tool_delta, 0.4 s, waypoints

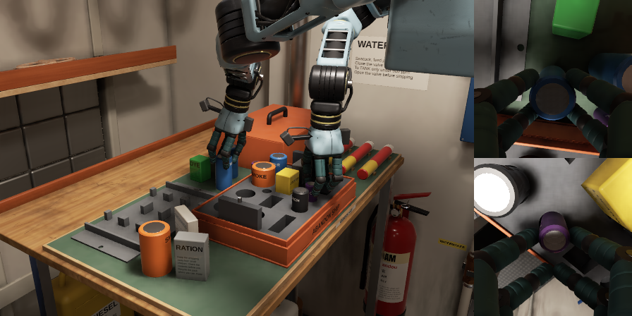R 175 391 862, 0 100 3, -19 -3 98, 23, tips 18 -18 131, 19 21 131, -19 7 127, -19 -7 127. L -34 390 1024, -22 97 10, 43 0 90, 23, tips 19 19 132, 19 -20 132, -19 -20 132, -19 20 131. Base. Camera 1382, 0 36 93, 100 1 0

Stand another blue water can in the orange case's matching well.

R500500502500500500513t500493500i500506500m500515503r500485503 L499499503500499500483t499490495i500517493m500518493r500482493 B501500500
